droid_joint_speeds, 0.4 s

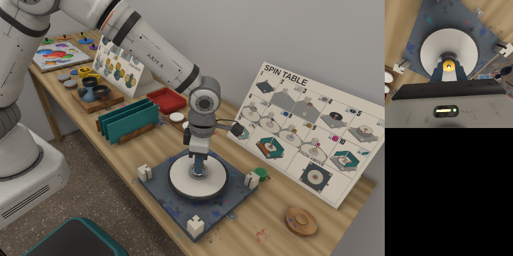R joints 58 33 97 0 50 5, 355 -473 942, 0 1 -100, -89 -45 0, 29. Torso joints 490. Base. Camera -61 -725 1443, 66 44 -61, 58 -81 4

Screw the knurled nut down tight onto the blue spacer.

[0.00, 0.00, 0.00, 0.00, 0.00, 2.24, 1.00, 0.000, 0.000, 0.000, 0.000]
